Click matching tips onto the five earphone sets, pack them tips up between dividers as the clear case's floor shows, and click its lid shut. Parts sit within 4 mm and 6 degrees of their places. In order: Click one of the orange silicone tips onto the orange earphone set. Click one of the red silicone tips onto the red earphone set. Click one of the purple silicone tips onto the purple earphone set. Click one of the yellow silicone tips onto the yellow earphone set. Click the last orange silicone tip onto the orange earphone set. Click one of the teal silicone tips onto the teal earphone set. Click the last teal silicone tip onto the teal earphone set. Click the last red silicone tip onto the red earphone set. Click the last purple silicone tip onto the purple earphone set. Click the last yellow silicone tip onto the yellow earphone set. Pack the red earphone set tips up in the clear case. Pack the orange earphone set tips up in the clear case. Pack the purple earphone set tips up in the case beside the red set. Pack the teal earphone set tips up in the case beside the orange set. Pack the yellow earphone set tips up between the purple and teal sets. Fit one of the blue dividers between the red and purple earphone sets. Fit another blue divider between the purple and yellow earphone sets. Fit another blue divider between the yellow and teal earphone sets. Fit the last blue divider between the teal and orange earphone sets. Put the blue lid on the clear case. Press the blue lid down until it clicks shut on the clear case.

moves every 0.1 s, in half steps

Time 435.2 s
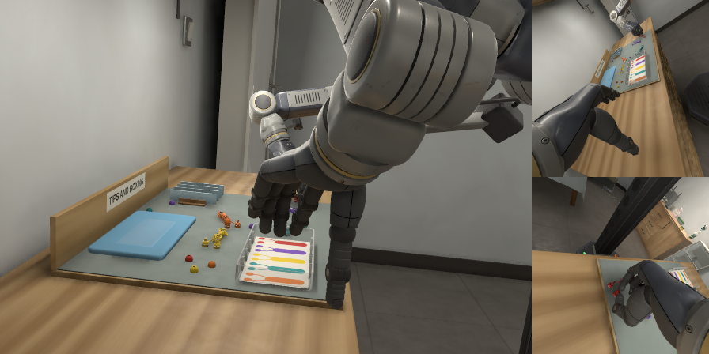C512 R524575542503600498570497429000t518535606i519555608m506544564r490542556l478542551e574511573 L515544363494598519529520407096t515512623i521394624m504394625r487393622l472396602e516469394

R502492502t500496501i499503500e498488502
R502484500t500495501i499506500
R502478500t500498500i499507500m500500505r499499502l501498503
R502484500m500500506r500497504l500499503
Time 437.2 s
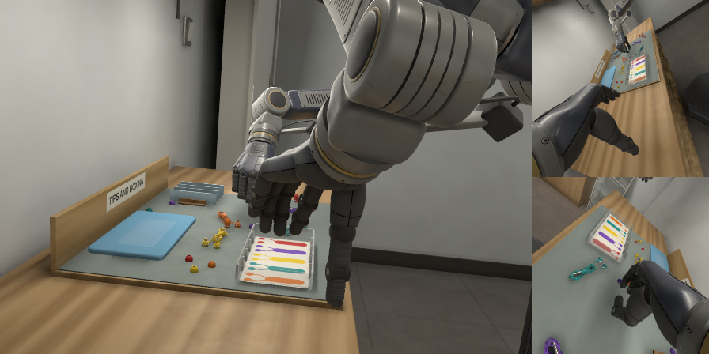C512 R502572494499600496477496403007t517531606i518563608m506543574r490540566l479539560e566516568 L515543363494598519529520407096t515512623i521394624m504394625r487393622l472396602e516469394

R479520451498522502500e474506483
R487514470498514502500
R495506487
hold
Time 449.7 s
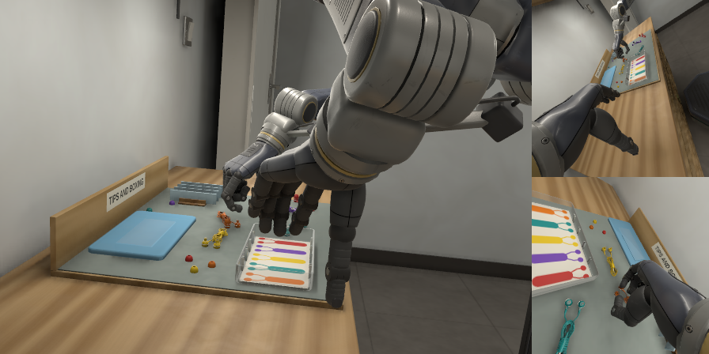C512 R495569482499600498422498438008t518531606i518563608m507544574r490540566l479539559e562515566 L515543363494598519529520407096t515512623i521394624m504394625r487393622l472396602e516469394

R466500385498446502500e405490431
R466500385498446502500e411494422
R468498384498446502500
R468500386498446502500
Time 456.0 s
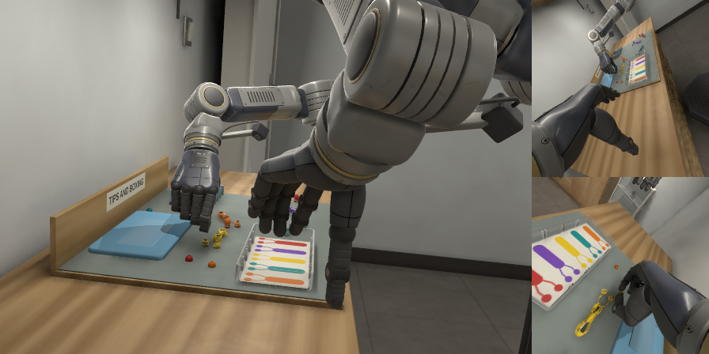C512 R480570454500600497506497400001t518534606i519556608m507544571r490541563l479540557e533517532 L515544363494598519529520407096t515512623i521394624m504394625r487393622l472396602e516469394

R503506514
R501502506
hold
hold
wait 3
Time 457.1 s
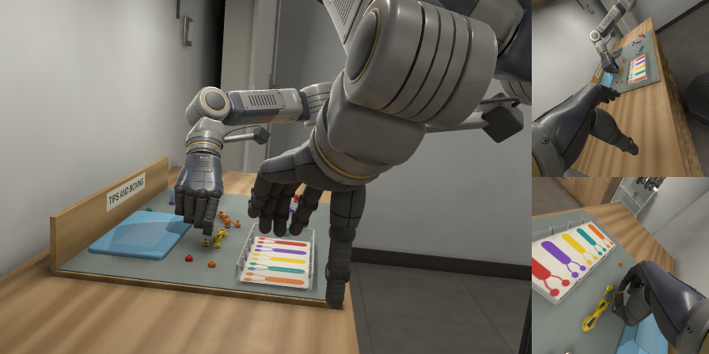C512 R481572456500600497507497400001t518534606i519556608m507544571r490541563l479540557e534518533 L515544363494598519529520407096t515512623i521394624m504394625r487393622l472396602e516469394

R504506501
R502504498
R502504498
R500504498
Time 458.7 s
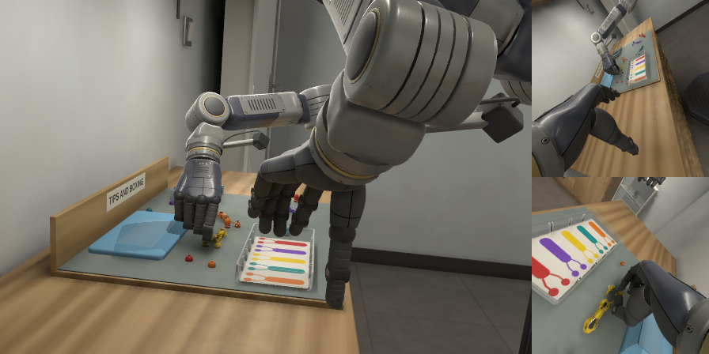C512 R481574455500600497507497400005t518531607i519558608m507544571r490541563l479540557e534519532 L515544363494598519529520407096t515512623i521394624m504394625r487393622l472396602e516469394

Rt500498500i499506500m500500501r500500501l500500501
Rt500500499m500500502r500500502l500500502
hold
Rm499500502r500500502
Rl500500501
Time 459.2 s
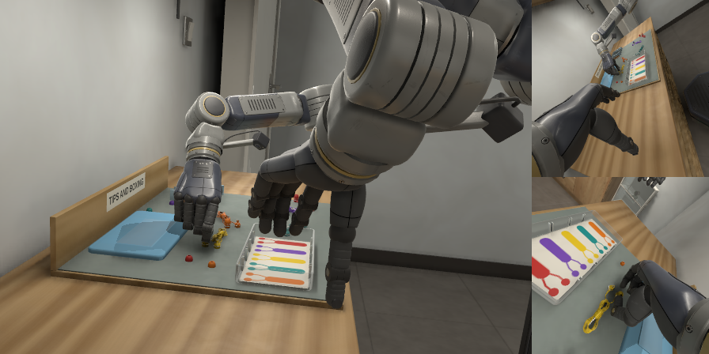C512 R481574455500600497507497400008t518530606i518563608m506544573r490541565l479539559e534519532 L515544363494598519529520407096t515512623i521394624m504394625r487393622l472396602e516469394

R500494502m500500502
R496484501
R490482502
R488490503
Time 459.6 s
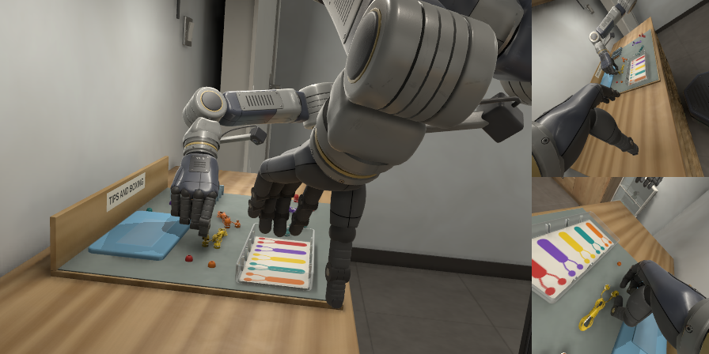C512 R479572455500600497507497400008t518530606i518563608m507544574r490541565l479539559e533518532 L515544363494598519529520407096t515512623i521394624m504394625r487393622l472396602e516469394

R490496502
hold
hold
hold
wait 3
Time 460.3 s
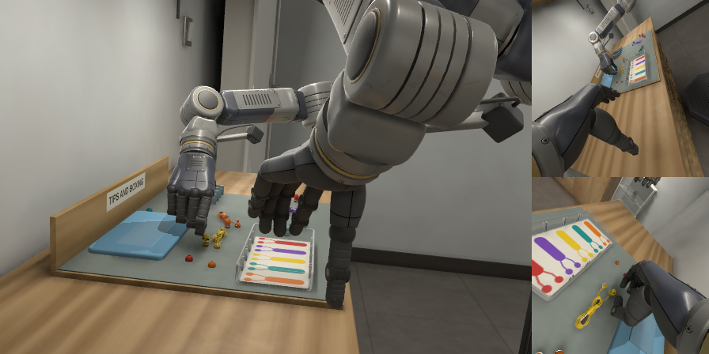C512 R478572455500600497507497400008t518530606i518563608m507544574r490541566l479539559e533518531 L515544363494598519529520407096t515512623i521394624m504394625r487393622l472396602e516469394

R508504498506502499500t499494502i499506500
R514510497510504500500
R512510497509502502500t499495501
R508510500506502501500t500498499
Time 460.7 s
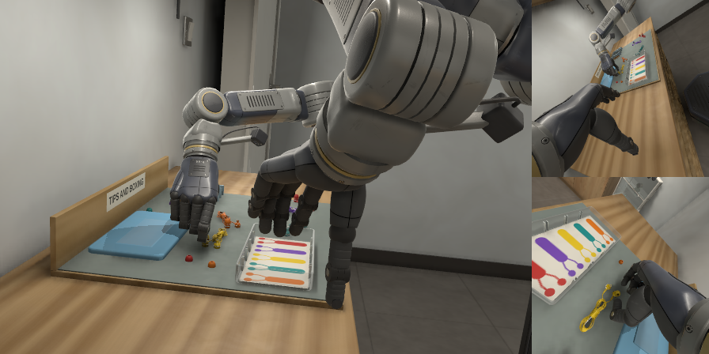C512 R480574455500600503505503400017t517525608i517569608m507544574r490541566l479539559e533517530 L515544363494598519529520407096t515512623i521394624m504394625r487393622l472396602e516469394

R506510499
R503508497t500500499
R503504493
R504498489
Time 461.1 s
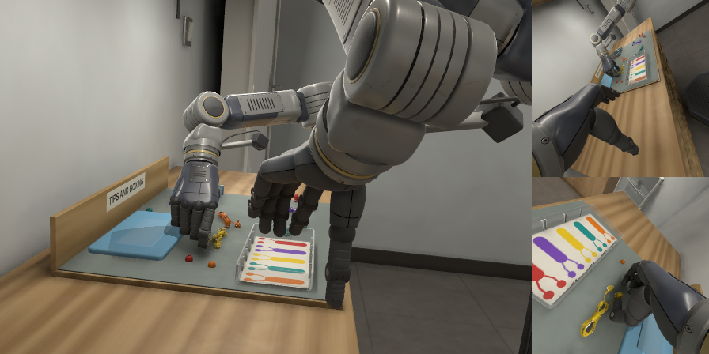C512 R480576453500600503504503400017t517524607i517569608m507544574r490541566l479539559e532518529 L515544363494598519529520407096t515512623i521394624m504394625r487393622l472396602e516469394

R503490493e495490495
R502484498
R502488500
hold
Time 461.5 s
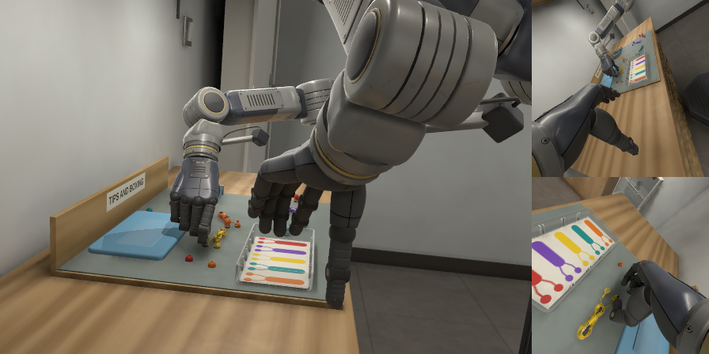C512 R480573453500600503504503400017t517524607i517569608m507544574r490541566l479539559e532516529 L515544363494598519529520407096t515512623i521394624m504394625r487393622l472396602e516469394

hold
R499492506496498501500t500505500i500495500
R494488512492498500500i501495500
R491492516492498500500i501495500
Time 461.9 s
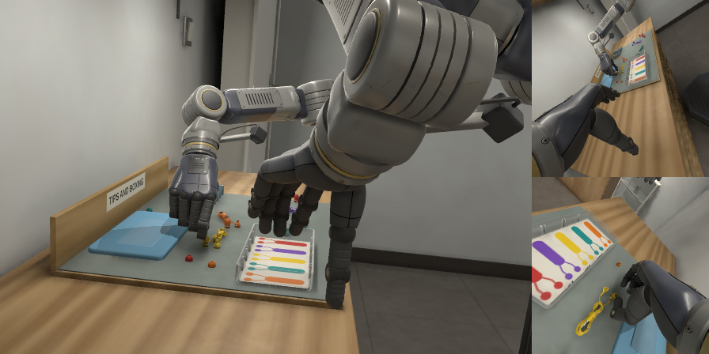C512 R479572454500600500506500400011t517528607i518565608m507544574r490541566l479539559e532517530 L515544363494598519529520407096t515512623i521394624m504394625r487393622l472396602e516469394

R491496514494498499500t500502500
R496498509
R501498504498500500500t500499500
R502500502t500499499i500498499m500500498r500500499l500500499
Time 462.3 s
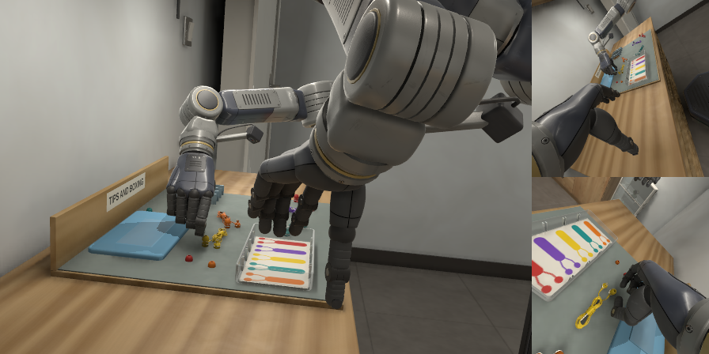C512 R478572455500600497506497400009t517529607i518563608m507544574r490541565l479539559e533517530 L515544363494598519529520407096t515512623i521394624m504394625r487393622l472396602e516469394

Rt501501500i500499500m499500500r500500501l500500501
Rt500501499i500498499m500500499r499500500l501500500
Rt500502500i500501500m500500501r500500501l500500501
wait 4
R508500500t500504500i500495500
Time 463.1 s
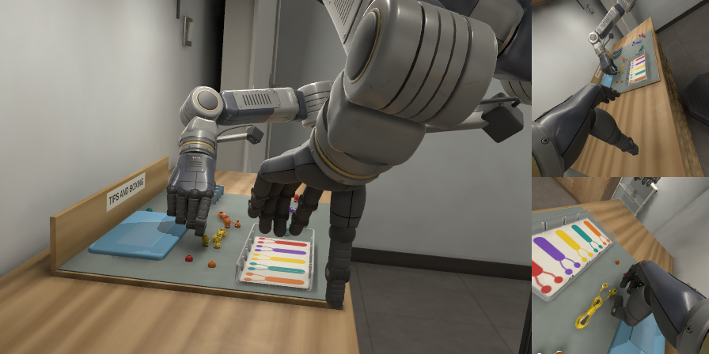C512 R478572455500600497506497400008t517531606i518563608m506544574r490541566l478539560e533518530 L515544363494598519529520407096t515512623i521394624m504394625r487393622l472396602e516469394

R514500499
R512500499t500504500i500495500
Ri500495500
Rt500502500i501495500
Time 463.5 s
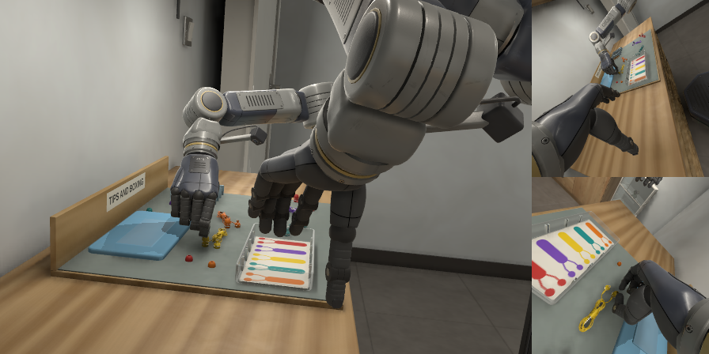C512 R480572455500600497506497400000t517535606i518557608m506544574r490541566l478539560e533518531 L515544363494598519529520407096t515512623i521394624m504394625r487393622l472396602e516469394

Ri501495500
Rt500502500i501495500
Rt500503500
Rt500503500
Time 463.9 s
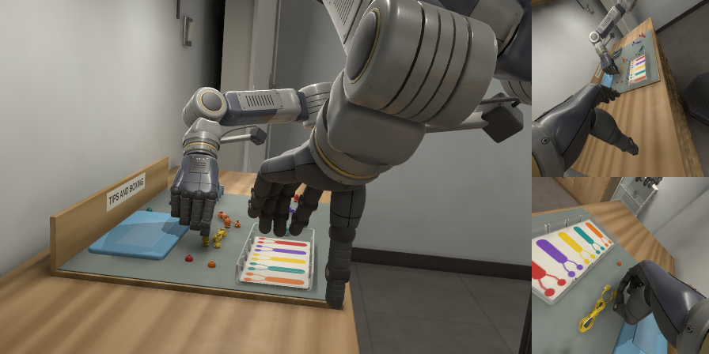C512 R480572455500600497506497400000t517538607i519552608m506544574r490541566l478539560e533518531 L515544363494598519529520407096t515512623i521394624m504394625r487393622l472396602e516469394

Rt500504500
R502500502t500505500
R502506502t500502498i500497498
R502514502t500502498m500500497r500500498l501500498
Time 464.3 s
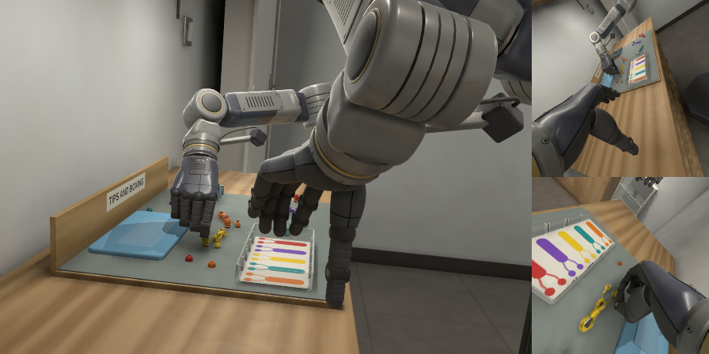C512 R480573455500600497506497400000t517540607i519552608m506544574r490541566l478539560e533519531 L515544363494598519529520407096t515512623i521394624m504394625r487393622l472396602e516469394

R502516502t501502498r500500497l501500497
R502518502t502508496i502492496m500500497
Rt503515492i503486491m500500497r500500497l500500497
Rt503518489i504483488m500500497r500500497
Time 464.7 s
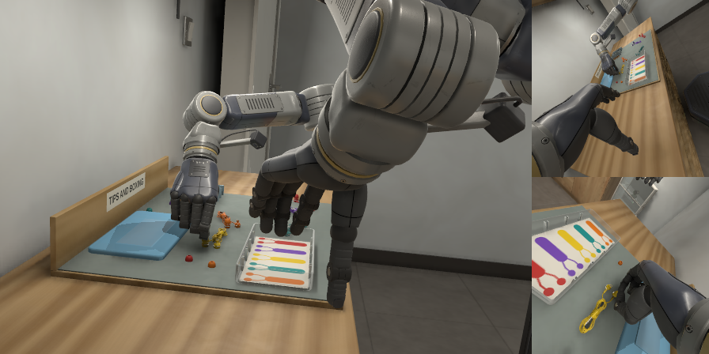C512 R479574455500600497506497400000t517540605i519550606m507544570r491540562l479539556e534519531 L515543363494598519529520407096t515512623i521394624m504394625r487393622l472396602e516469394

Ri503484489m500500497l500500498
Rm500500497r500500497l501501498
Rt503517490i503485490l500500498
R505504503t502511494i502491494m500499500r499500500l501500500
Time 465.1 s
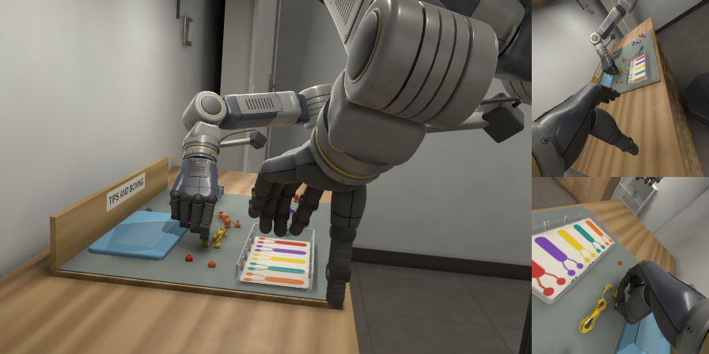C512 R479574455500600497506497400000t517540605i520550606m507544567r491540559l479540554e533519531 L515544363494598519529520407096t515512623i521394624m504394625r487393622l472396602e516469394

R505494503t501500500i500503499m500499505r500500502l500500503
R502490502t500492501i498512501m500500506r500500506l500499504
R502490502t500490502i498512501e496490501
Rt500491502r500500504l500500502
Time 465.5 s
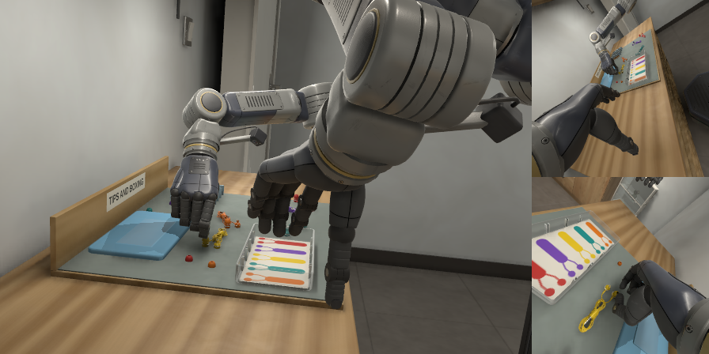C512 R480573455500600497506497400004t517533607i518561607m507544573r491540565l479539558e533518531 L515544363494598519529520407096t515512623i521394624m504394625r487393622l472396602e516469394

R502496502t500496501m499500502l500500502
hold
Rt500500499m500500501
R502498500
R505490487500498500500
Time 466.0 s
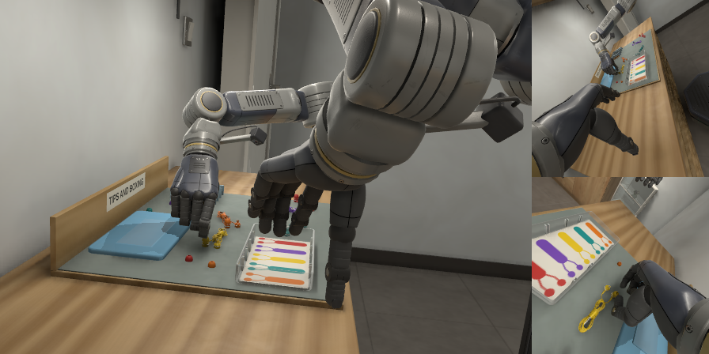C512 R480572454500600497506497400007t517531606i518563607m506544574r490540566l479539559e533518531 L515543363494598519529520407096t515512623i521394624m504394625r487393622l472396602e516469394

R509484469500496500500
R514486444498492500500
R518494426498490500500
R517510431498490500500e486500448
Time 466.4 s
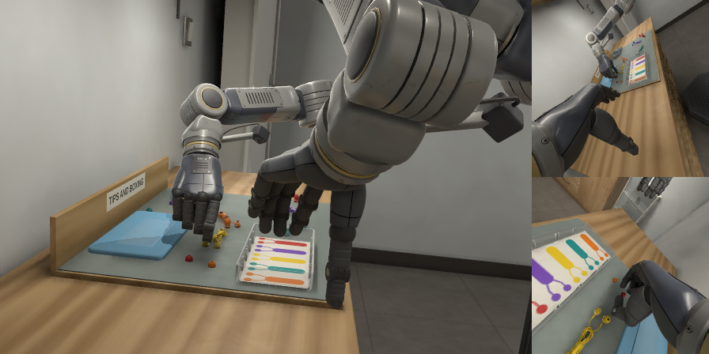C512 R482570441501600496513496401007t517531606i518563607m507544574r490540566l479539559e530517524 L515544363494598519529520407096t515512623i521394624m504394625r487393622l472396602e516469394

R513524448498492500500e490504455
R509524467
R508516480500498500500
R504506491
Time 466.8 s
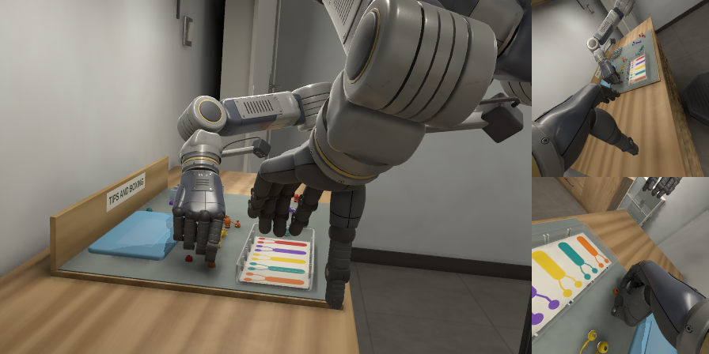C512 R484575434501600496516496401007t517531606i518563607m507544574r490540566l479539559e529518517 L515544363494598519529520407096t515512623i521394624m504394625r487393622l472396602e516469394

hold
R502498502498500500500
hold
hold
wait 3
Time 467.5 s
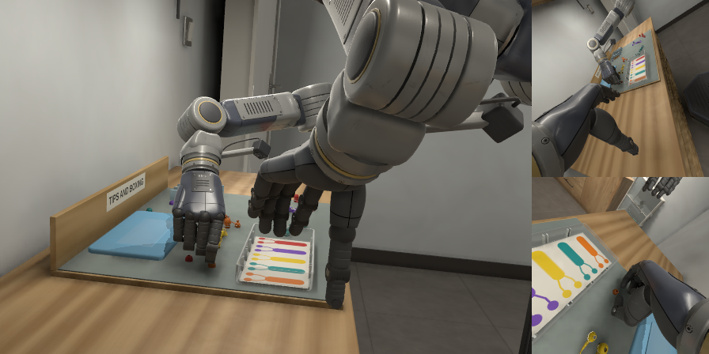C512 R484575434501600496516495401007t517531606i518563607m507544574r490540566l479539559e529518517 L515544363494598519529520407096t515512623i521394624m504394625r487393622l472396602e516469394

R508502500
R512506497
R510508498
R504510501
